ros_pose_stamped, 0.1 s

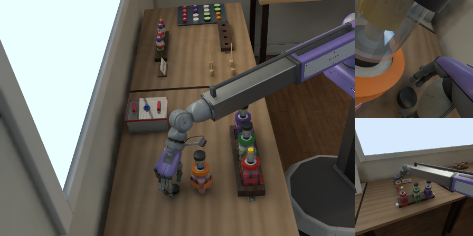R 915 171 24, 0 0 -100, 77 64 0, 54, tips 15 13 122, 24 82 123, 6 82 123, -9 31 78, -18 32 70. Base. Camera 1130 1054 1071, -21 -74 -64, -93 34 -9
pose: {position: {x: 0.9149, y: 0.1705, z: 0.0243}, orientation: {x: -0.425, y: -0.905, z: -0.001, w: 0.000}}
gripper: {position: 0.0536}
thumb: {thumb_x: 0.0151, thumb_y: 0.0134, thumb_z: 0.1216}
index: {index_x: 0.0238, index_y: 0.0819, index_z: 0.1231}
middle: {middle_x: 0.0063, middle_y: 0.0820, middle_z: 0.1230}
ring: {ring_x: -0.0087, ring_y: 0.0312, ring_z: 0.0784}
little: {little_x: -0.0182, little_y: 0.0319, little_z: 0.0700}
base: {forward: 0.0000, left: 0.0000, turn_left: 0.000}

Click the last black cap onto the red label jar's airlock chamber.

pose: {position: {x: 0.9153, y: 0.1705, z: 0.0159}, orientation: {x: -0.425, y: -0.905, z: -0.001, w: 0.000}}
gripper: {position: 0.0538}
thumb: {thumb_x: 0.0151, thumb_y: 0.0132, thumb_z: 0.1216}
index: {index_x: 0.0238, index_y: 0.0817, index_z: 0.1231}
middle: {middle_x: 0.0063, middle_y: 0.0823, middle_z: 0.1230}
ring: {ring_x: -0.0089, ring_y: 0.0314, ring_z: 0.0773}
little: {little_x: -0.0178, little_y: 0.0320, little_z: 0.0698}
